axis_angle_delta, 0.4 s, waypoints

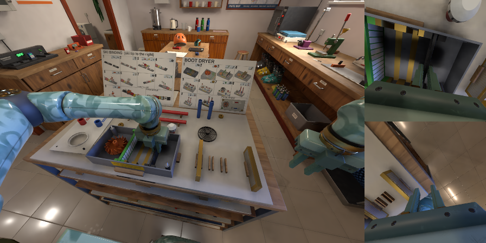R 385 -310 139, 0 0 -100, -42 -91 0, 28. L 415 168 64, 0 0 -100, 0 -100 0, 12. Base. Camera 156 14 494, 71 12 -70, 17 -98 0

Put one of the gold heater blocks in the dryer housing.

right position: 0.0 0.0 0.0
left position: 0.0 -0.2 1.8
base: 0.0 0.0 0.0
